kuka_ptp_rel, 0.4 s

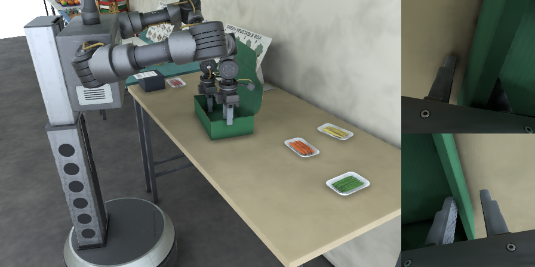R joints 107 23 -114 103 -70 11 -17, 519 -180 908, 0 0 -100, 11 -99 0, 30. L joints 101 9 -120 103 -61 5 9, 487 90 836, 1 0 -100, 12 -99 0, 31. Torso joints 687. Base. Camera 269 -1344 1517, 11 86 -49, 99 -14 -3

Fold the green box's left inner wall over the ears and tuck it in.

L: PTP_REL {A1 1.90, A2 0.50, A3 1.16, A4 1.26, A5 -1.02, A6 1.52, A7 0.74}
L: GRIP(30.3)
